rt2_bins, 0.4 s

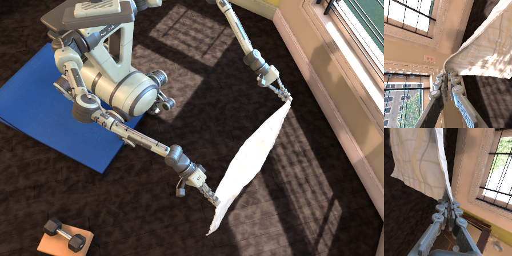R 900 -299 602, 77 3 -63, 63 -4 77, 2. L 890 281 608, 89 -2 -45, -40 -52 -76, 2. Camera 1000 -649 1728, -27 42 -87, 80 60 4

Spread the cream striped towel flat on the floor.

0 135 134 124 120 130 128 254 140 136 118 137 121 120 254
